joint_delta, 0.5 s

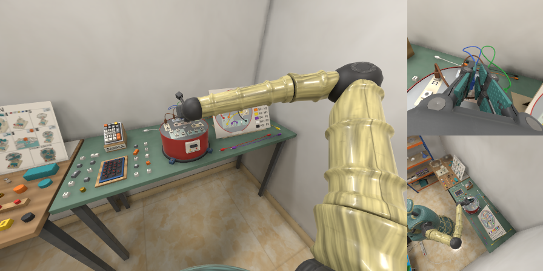R joints 127 44 61 123 -138 -61 93, 803 -119 199, 91 8 -41, 9 -100 0, 10. Torso joints 388. Base. Head -18 34. Camera 134 -28 495, 79 -26 -56, -31 -95 0

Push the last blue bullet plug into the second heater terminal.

R492501496505485498510498 B500500500
